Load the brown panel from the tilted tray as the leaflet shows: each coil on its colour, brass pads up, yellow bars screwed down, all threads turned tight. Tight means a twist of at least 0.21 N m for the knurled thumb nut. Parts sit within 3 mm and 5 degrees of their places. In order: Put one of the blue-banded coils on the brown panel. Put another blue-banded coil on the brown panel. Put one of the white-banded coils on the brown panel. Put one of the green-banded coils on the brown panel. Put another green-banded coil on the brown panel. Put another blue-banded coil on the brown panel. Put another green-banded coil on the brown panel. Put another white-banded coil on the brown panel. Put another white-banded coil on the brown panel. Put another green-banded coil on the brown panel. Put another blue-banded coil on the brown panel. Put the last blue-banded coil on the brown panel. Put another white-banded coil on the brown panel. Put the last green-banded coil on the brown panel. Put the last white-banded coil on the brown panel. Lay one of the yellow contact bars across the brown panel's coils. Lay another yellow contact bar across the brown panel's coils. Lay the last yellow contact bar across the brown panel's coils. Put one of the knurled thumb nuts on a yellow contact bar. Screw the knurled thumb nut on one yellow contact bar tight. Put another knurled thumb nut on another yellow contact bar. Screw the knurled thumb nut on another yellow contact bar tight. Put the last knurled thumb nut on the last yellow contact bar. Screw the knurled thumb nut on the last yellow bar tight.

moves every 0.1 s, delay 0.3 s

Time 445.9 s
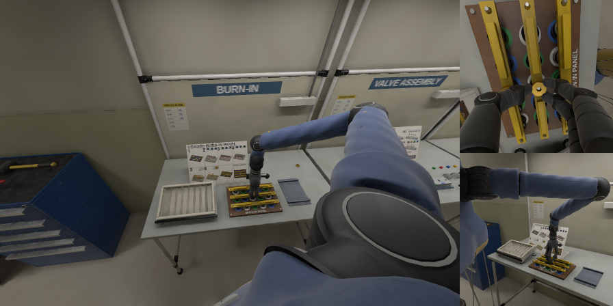C540 R535704399501600491493491401017t500481675i515521678m485521678e625565380

R499498496500493501500t500499500i500501500m500502500
R499498497500486501500t500498500i500503500m500504500
R499498497500475502500t500498500i500504500m500505500
R499498498500465503500t500495500i500505499m500506500
R500499498500460503500t500493501i500505500e498497502
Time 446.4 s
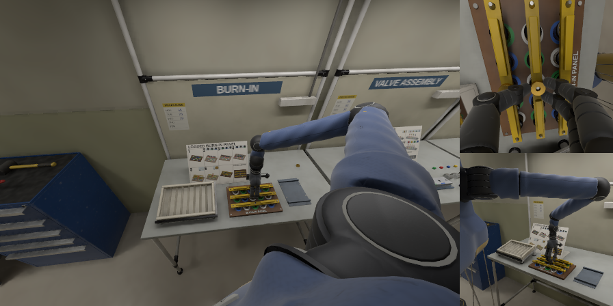C540 R534704398501600491505491401022t500478675i515523678m485522678e625565379

R499499498500462503500t500500501i500496500m500496500
R499498499500477502500t500509501i500489500m500489500
Rt500510501
R500499500500501500500t500504500i500498499m500498500
Rt500504498i500493497m500499499
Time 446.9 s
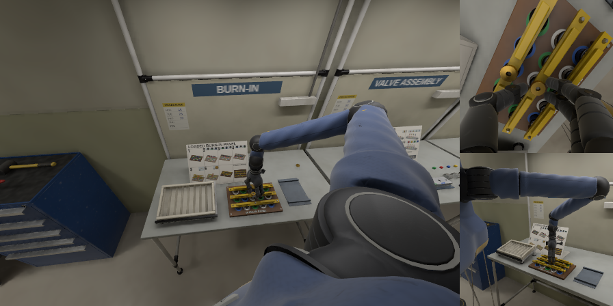C540 R534704397502600492562492422027t500476676i515527679m485523678e624564380

Rt500512493i500486494m500492496
Rt500520490i500478492m500484493
hold
R501498499t500520492i500476492m500485495
R502498497501503500500t500520492m500486495
